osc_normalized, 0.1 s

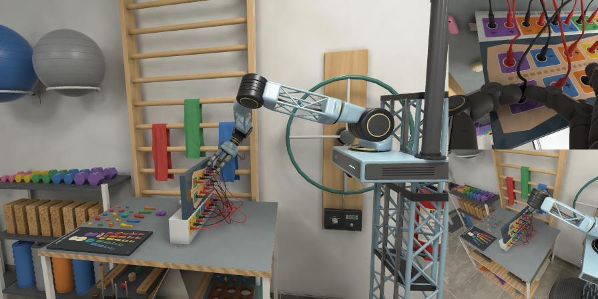R 750 -338 1053, 58 26 -77, 0 95 32, 4, tips 0 -15 157, 30 94 177, 0 12 162, -30 94 176. Camera 542 1211 1394, 10 -98 -15, -99 -10 -4

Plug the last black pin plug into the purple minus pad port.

[0.000, 0.000, 0.000, 0.000, 0.000, 0.000, 0.93, 0.000, 0.000, 0.000, 0.000, 0.000, 0.000, 0.000, 0.000, 0.000, 0.000, 0.000, 0.000]
